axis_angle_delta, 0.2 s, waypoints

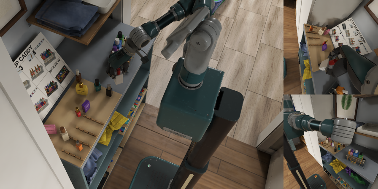R 379 -179 210, 1 -1 -100, 71 70 0, 33, tips 15 21 124, 24 69 126, 7 69 126, -10 43 56, -22 42 51. Base. Camera 42 571 1321, 15 -52 -84, -93 -36 6

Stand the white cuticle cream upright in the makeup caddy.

position: -0.1 -5.7 0.5; rotation: -0.01 0.02 -1.00 6.0; gripper: 1.8; thumb: 0.1 1.6 -0.3; index: -0.1 -0.9 -0.2; middle: 0.0 -0.8 -0.2; ring: 0.0 -0.1 0.0; little: 0.0 0.0 0.0
base: 0.0 0.0 0.0
